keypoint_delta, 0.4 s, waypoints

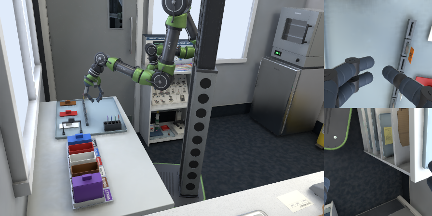R -64 618 1679, -35 92 -17, -87 -39 -29, 126, tips 0 -75 146, 12 74 147, -12 74 147. L -338 615 1367, 8 100 3, -93 9 -35, 11, tips 0 15 145, 12 -14 146, -12 -13 146. Base. Camera 746, 3 43 90, 100 -7 0

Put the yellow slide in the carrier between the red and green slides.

R500500500500500500500500500i500500500m500500500 L405511620492500498501501500t500500500i500500500m500499501 B500500500
